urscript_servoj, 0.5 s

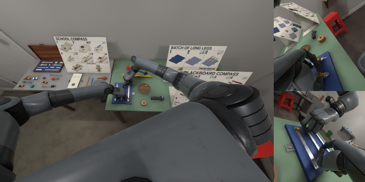R joints 33 34 -39 70 93 -71 -83, 542 -135 21, -2 14 -99, -14 98 14, 0, tips 35 77 94, 30 110 121, 6 40 65, -13 38 59. L joints 64 37 -96 96 94 -30 -44, 433 -37 23, 1 0 -100, 23 97 1, 2, tips 18 -32 107, 25 -57 109, 6 -45 64, -13 -42 57. Torso joints 739. Base. Head -24 61. Camera 108 -27 696, 44 -19 -88, -40 -92 0
servoj([0.5769, 0.5905, -0.6722, 1.2268, 1.6167, -1.2380, -1.4484]) # right
rq_move(255) # right
set_thumb([0.035, 0.077, 0.094]) # right
set_index([0.030, 0.110, 0.121]) # right
set_middle([0.006, 0.040, 0.065]) # right
set_ring([-0.013, 0.038, 0.059]) # right
servoj([1.1174, 0.6428, -1.6752, 1.6832, 1.6426, -0.5311, -0.7640]) # left
rq_move(249) # left
set_thumb([0.018, -0.032, 0.107]) # left
set_index([0.025, -0.057, 0.109]) # left
set_middle([0.006, -0.045, 0.064]) # left
set_ring([-0.013, -0.042, 0.057]) # left
set_torso([0.739])
set_base([0.000, 0.000, 0.0000])
set_head([-0.4130, 1.0726])

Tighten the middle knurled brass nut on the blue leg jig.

servoj([0.5787, 0.5900, -0.6761, 1.2250, 1.6107, -1.2368, -1.4463]) # right
set_index([0.031, 0.107, 0.122]) # right
servoj([1.1001, 0.4493, -1.5208, 1.3828, 1.9257, -1.0281, -1.5029]) # left
rq_move(254) # left
set_thumb([0.019, -0.044, 0.102]) # left
set_index([0.024, -0.046, 0.102]) # left
set_base([0.000, 0.000, 0.0005])
